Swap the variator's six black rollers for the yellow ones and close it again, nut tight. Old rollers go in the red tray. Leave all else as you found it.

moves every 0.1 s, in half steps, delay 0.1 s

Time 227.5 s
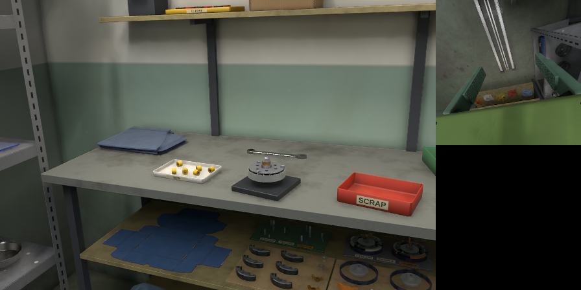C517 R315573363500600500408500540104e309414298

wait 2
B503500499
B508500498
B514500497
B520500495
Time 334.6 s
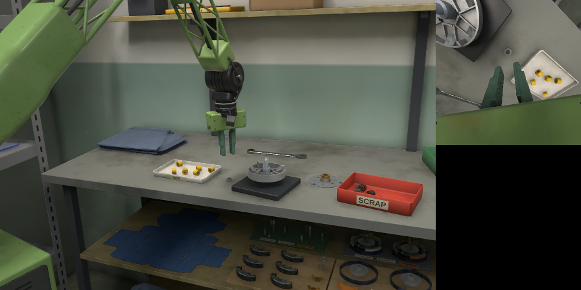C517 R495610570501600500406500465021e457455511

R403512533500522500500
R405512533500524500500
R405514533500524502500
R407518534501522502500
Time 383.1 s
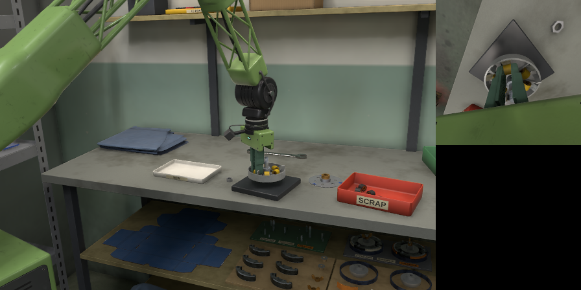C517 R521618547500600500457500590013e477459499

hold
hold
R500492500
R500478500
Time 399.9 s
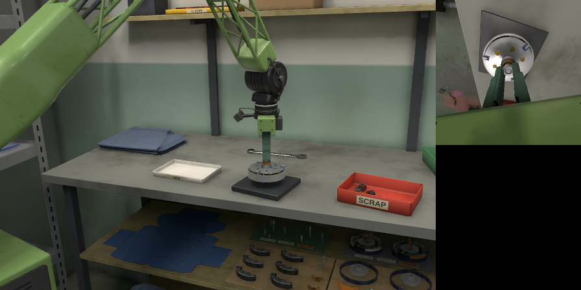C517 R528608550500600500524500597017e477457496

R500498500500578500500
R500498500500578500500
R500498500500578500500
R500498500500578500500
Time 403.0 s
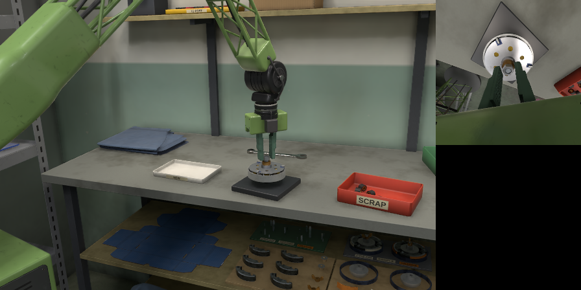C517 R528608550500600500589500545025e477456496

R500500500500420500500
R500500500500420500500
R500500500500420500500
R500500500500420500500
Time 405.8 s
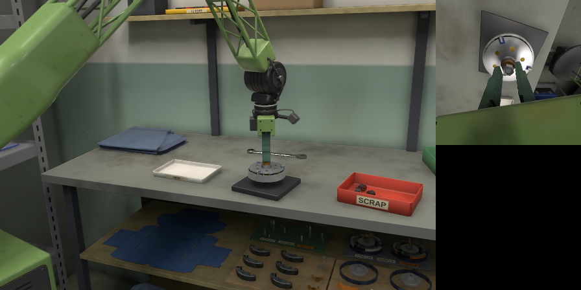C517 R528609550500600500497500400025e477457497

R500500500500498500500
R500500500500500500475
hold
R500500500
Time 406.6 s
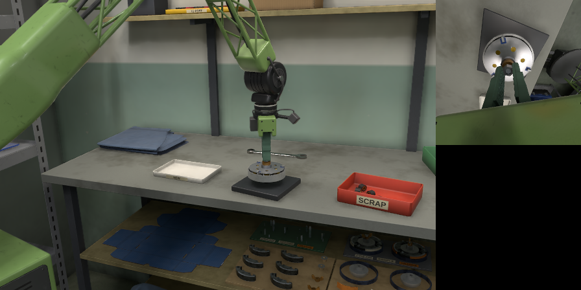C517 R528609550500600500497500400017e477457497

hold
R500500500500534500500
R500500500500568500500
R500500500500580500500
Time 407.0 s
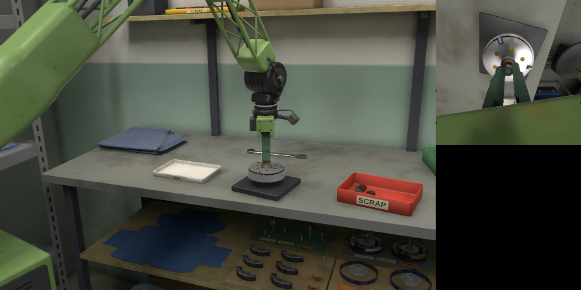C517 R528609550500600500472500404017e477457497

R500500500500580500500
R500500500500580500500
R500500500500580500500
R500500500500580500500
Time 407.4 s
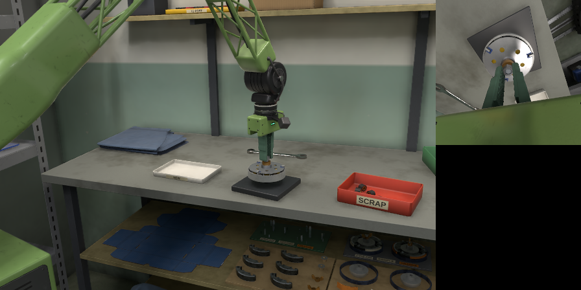C517 R528609550500600500422500438017e477457497

R500500500500582500500
R500500500500582500500
R500500500500580500500
R500500500500580500500
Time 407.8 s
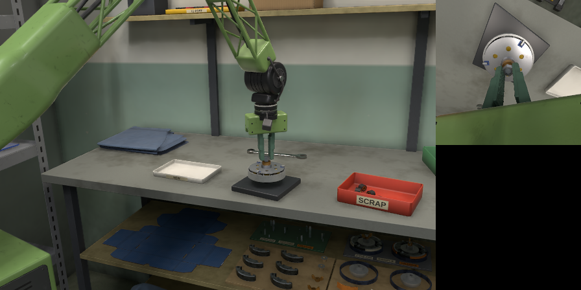C517 R528609550500600500400500496017e477457497

R500500500500580500500
R500500500500580500500
R500500500500580500500
R500500500500580500500
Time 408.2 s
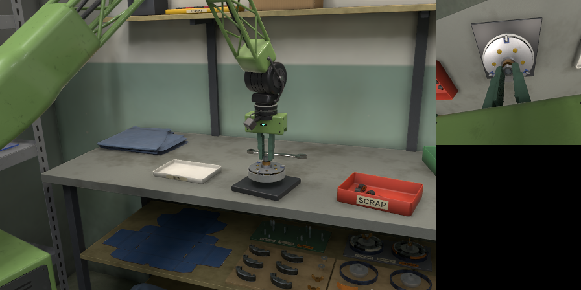C517 R528609550500600500416500554017e477457497

R500500500500580500500
R500500500500580500500
R500500500500582500500
R500500500500582500500
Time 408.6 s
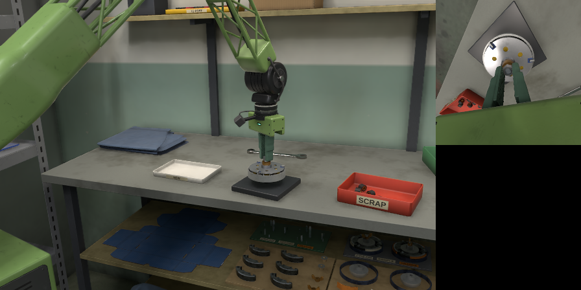C517 R528609550500600500463500593017e477457497

R500500500500580500500
R500500500500580500500
R500500500500580500500
R500500500500580500500
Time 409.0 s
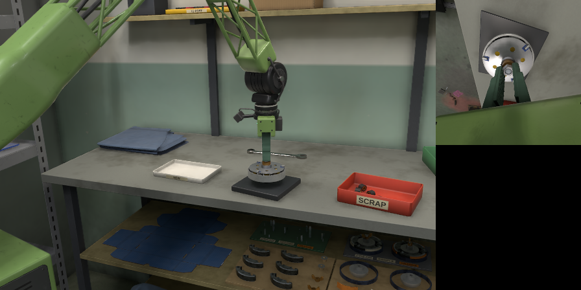C517 R528609550500600500524500597017e477457497

R500500500500580500500
R500500500500580500500
R500500500500580500500
R500500500500580500500
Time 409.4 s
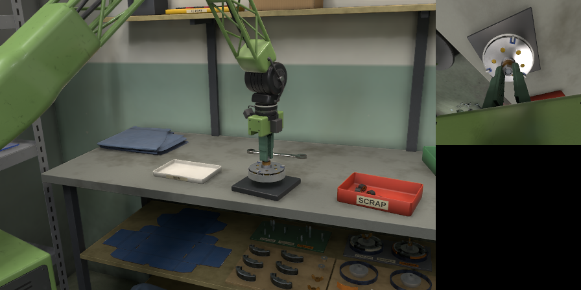C517 R528609550500600500576500565017e477457496

R500500500500580500500
R500500500500580500500
R500500500500582500500
R500500500500582500500
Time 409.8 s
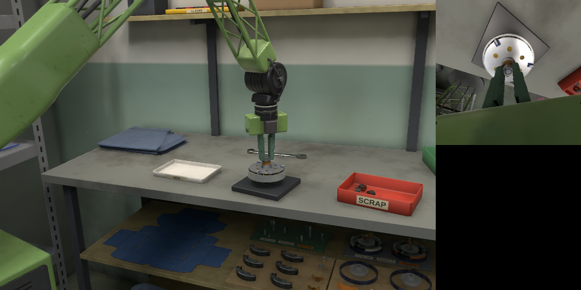C517 R528609550500600500600500509017e477457496

R500500500500580500500
R500500500500580500500
R500500500500570500500
R500500500500538500500
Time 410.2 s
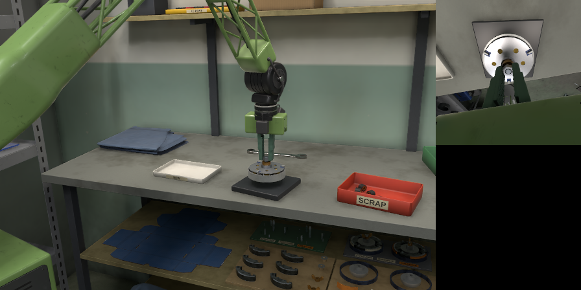C517 R528609550500600500588500452017e477457496

R500500500500512500500
hold
hold
R500500500500500500510
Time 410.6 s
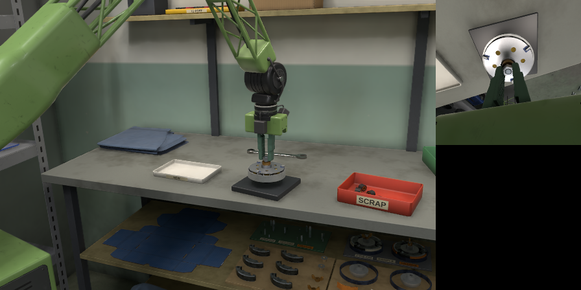C517 R528609550500600500585500447017e477457497

R500500500500500500508
hold
hold
R500500500500488500500
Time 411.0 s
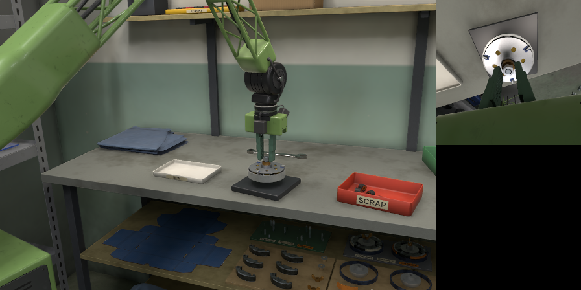C517 R528609550500600500585500447025e477457497

R500500500500458500500
R500500500500432500500
R500500500500422500500
R500500500500420500500
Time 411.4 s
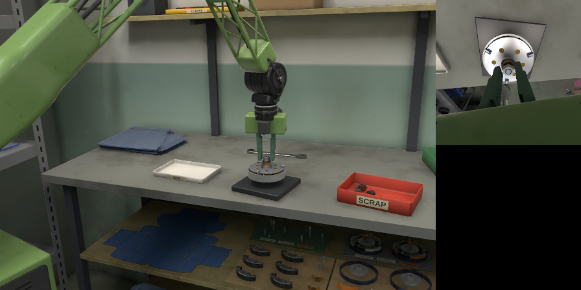C517 R528609550500600500599500489025e477457496

R500500500500420500500
R500500500500420500500
R500500500500418500500
R500500500500418500500
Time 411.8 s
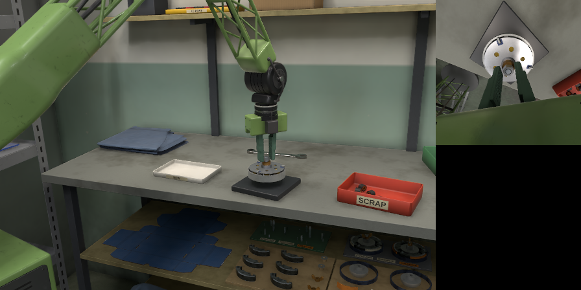C517 R528609550500600500587500549025e477457497

R500500500500420500500
R500500500500420500500
R500500500500420500500
R500500500500420500500
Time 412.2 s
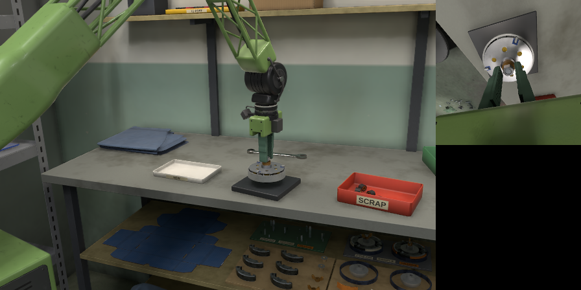C517 R528609550500600500542500591025e477457497

R500500500500420500500
R500500500500420500500
R500500500500420500500
R500500500500420500500
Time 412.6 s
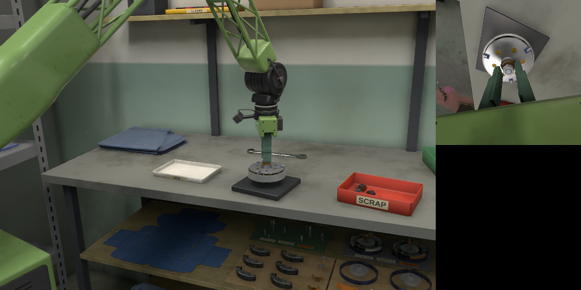C517 R528609550500600500482500598025e477457497

R500500500500420500500
R500500500500420500500
R500500500498420500500
R500500500498420500500
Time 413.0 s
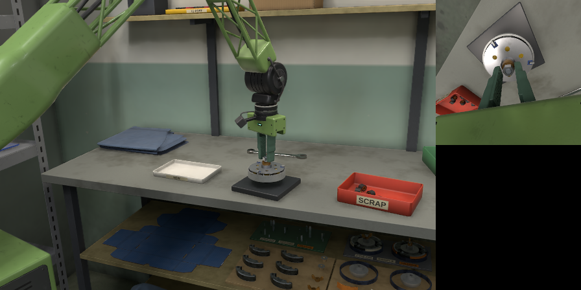C517 R528609550500600500428500570025e477457497

R500500500500420500500
R500500500500420500500
R500500500500418500500
R500500500500418500500
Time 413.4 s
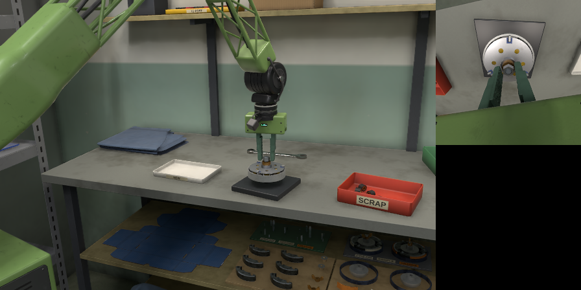C517 R528609550500600500401500515025e477457497

R500500498500420500500
R500500500500420500500
R500500500500420500500
R500500500500420500500
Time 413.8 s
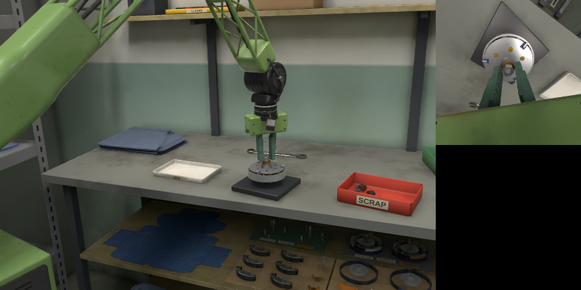C517 R528609550500600500411500455025e477457497

R500500500500420500500
R500500500500420500500
R500500500500420500500
R500500500500420500500
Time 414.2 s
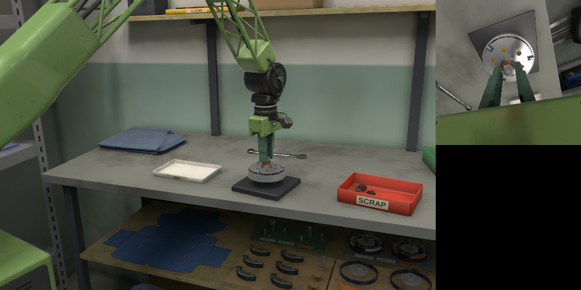C517 R528609550500600500454500411025e477457497

R500500500500420500500
R500500500500436500500
R500500500500468500500
hold
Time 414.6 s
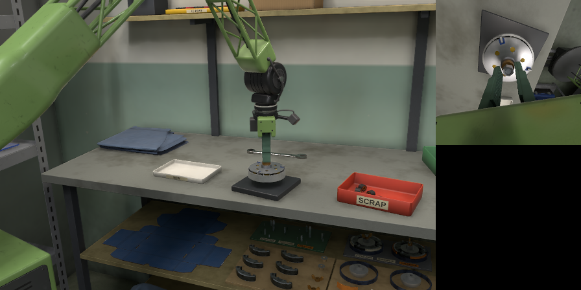C517 R528609550500600500497500400025e477457496

hold
R500500502500500500475
hold
R500500500
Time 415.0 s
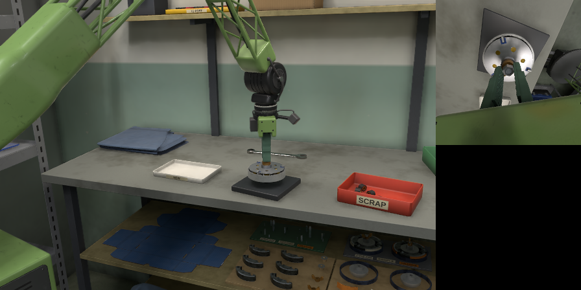C517 R528609550500600500497500400018e477457497

hold
hold
hold
hold
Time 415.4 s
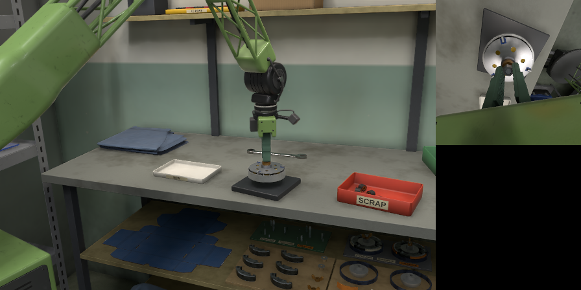C517 R528609550500600500497500400017e477457497

hold
R500500500500534500500
R500500500500568500500
R500500500500580500500
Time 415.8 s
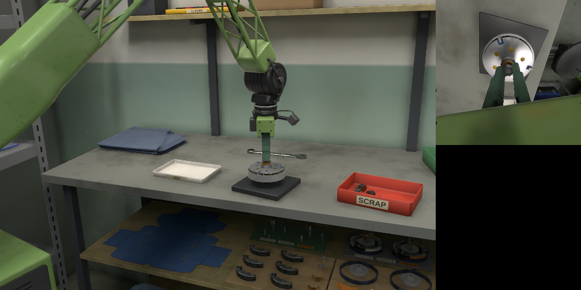C517 R528609550500600500472500404017e477457497

R500500500500580500500
R500500500500580500500
R500500500500580500500
R500500500500580500500
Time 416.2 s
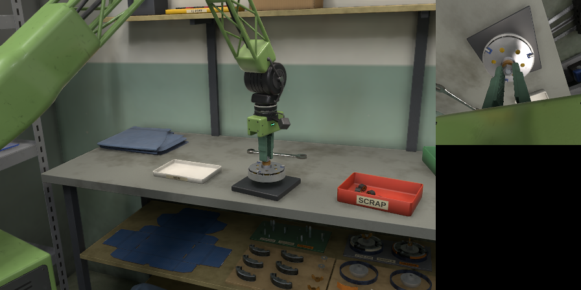C517 R528609550500600500422500438017e477457497

R500500500500582500500
R500500500500582500500
R500500500500580500500
R500500500500580500500
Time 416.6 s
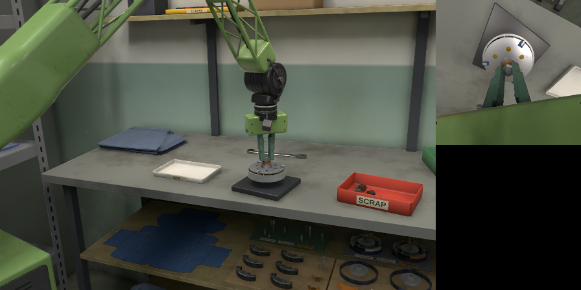C517 R528609550500600500400500496017e477457497

R500500500500580500500
R500500500500580500500
R500500500500580500500
R500500500500580500500
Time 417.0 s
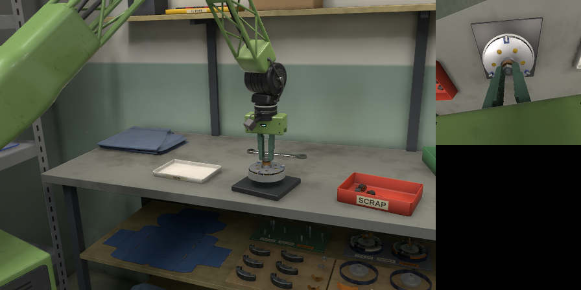C517 R528609550500600500416500554017e477457497

R500500500500580500500
R500500500500580500500
R500500500500580500500
R500500500500582500500
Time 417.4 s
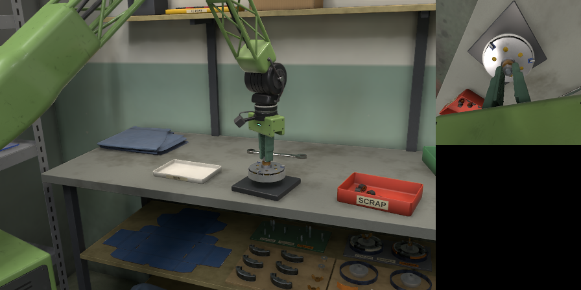C517 R528609550500600500463500593017e477457497

R500500500500582500500
R500500500500580500500
R500500500500580500500
R500500500500580500500
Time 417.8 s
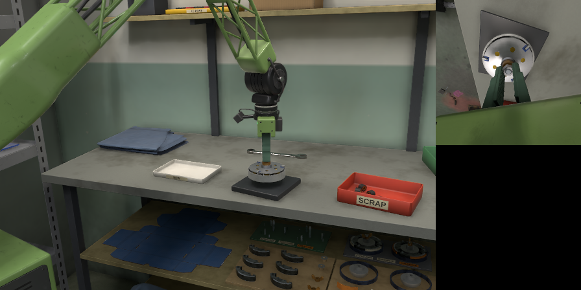C517 R528609550500600500524500597017e477457497

R500500500500580500500
R500500500500580500500
R500500500500580500500
R500500500500580500500
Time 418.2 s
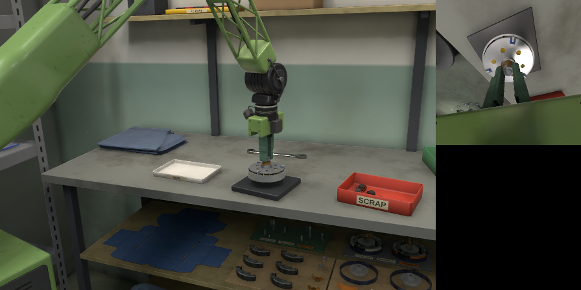C517 R528609550500600500576500565017e477457497

R500500500500580500500
R500500500500580500500
R500500500500582500500
R500500500500582500500
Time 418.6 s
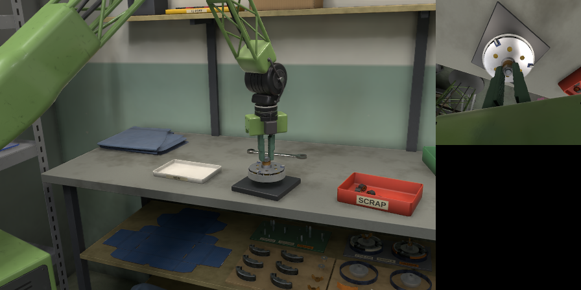C517 R528609550500600500600500509017e477457497

R500500500500580500500
R500500500500580500500
R500500500500570500500
R500500500500538500500
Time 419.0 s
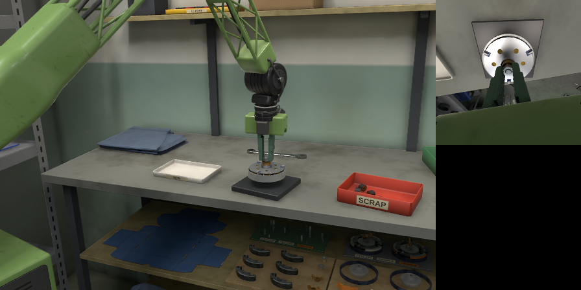C517 R528609550500600500588500452017e477457497

R500500500500512500500
hold
hold
R500500500500498500510
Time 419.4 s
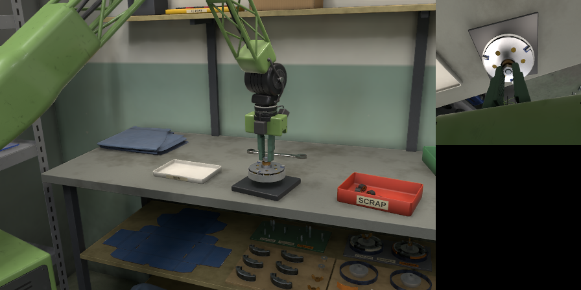C517 R528609550500600500585500447017e477457497

R500500500500498500508
R500500500500500500500
hold
R500500500500490500500
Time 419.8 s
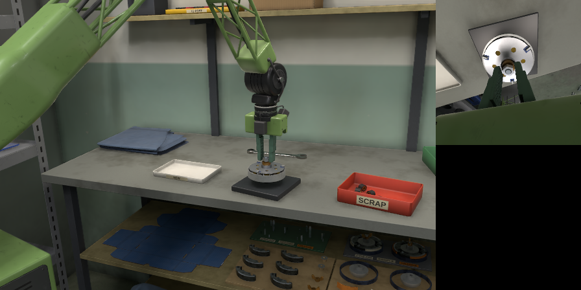C517 R528609550500600500585500448025e477457497

R500500500500460500500
R500500500500432500500
R500500500500422500500
R500500500500422500500
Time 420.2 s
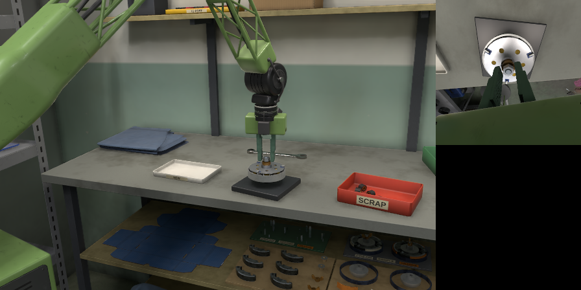C517 R528609550500600500599500489025e477457497

R500500500500422500500
R500500500500420500500
R500500500500420500500
R500500500500422500500
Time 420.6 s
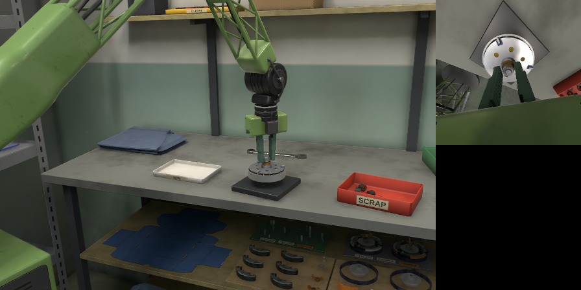C517 R528609550500600500588500548025e477457497

R500500500500422500500
R500500500500420500500
R500500500500420500500
R500500500500422500500
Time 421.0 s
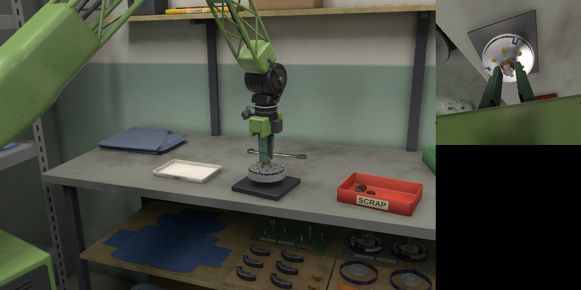C517 R528609550500600500545500589025e477457497

R500500500500422500500
R500500500500420500500
R500500500500420500500
R500500500500422500500
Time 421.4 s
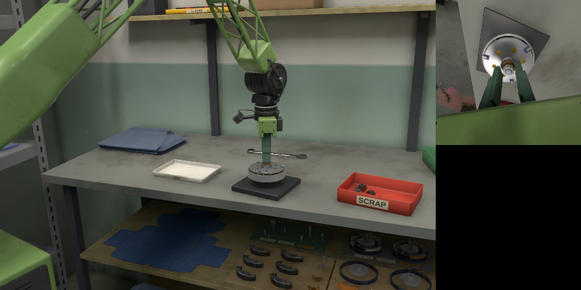C517 R528609550500600500485500599025e477457497

R500500500500422500500
R500500500500422500500
R500500500500422500500
R500500500500420500500
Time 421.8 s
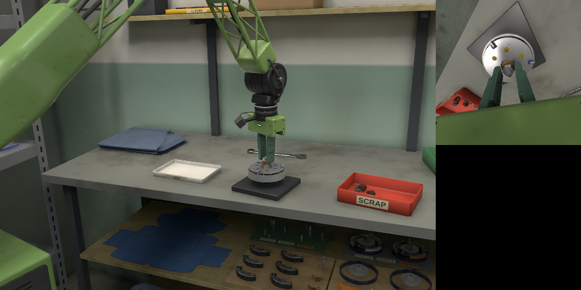C517 R528609550500600500432500573025e477457497

R500500500498420500500
R500500500498422500500
R500500500500422500500
R500500500500420500500
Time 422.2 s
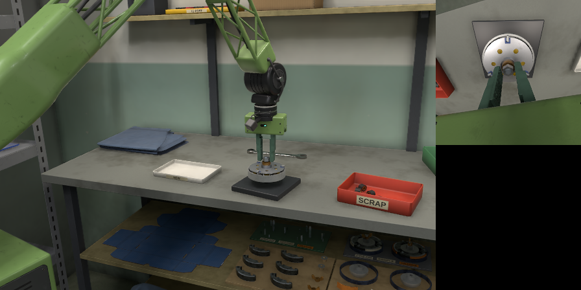C517 R528609550500600500402500521025e477457497

R500500500500420500500
R500500500500422500500
R500498498500422500500
R500498500500444500500
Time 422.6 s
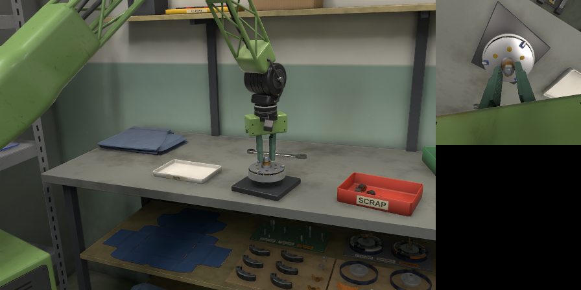C517 R528609550500600500408500461025e477457497

hold
hold
R500500500500500500475
hold
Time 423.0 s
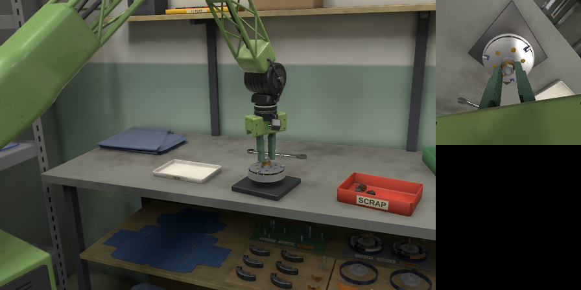C517 R528609550500600500412500452025e477457497

R500502500
hold
hold
hold
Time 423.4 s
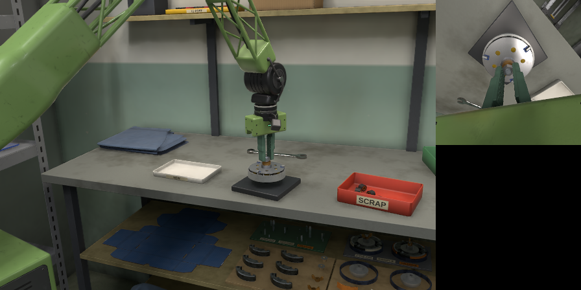C517 R528609550500600500412500452017e477457497

hold
hold
R500502500500534500500
R500502500500568500500
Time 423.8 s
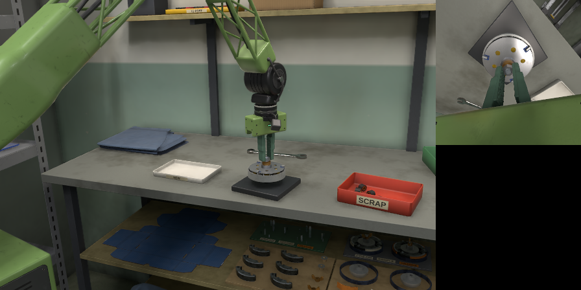C517 R528609550500600500408500462017e477457497

R500502500500578500500
R500502500500580500500
R500502500500580500500
R500502500500580500500
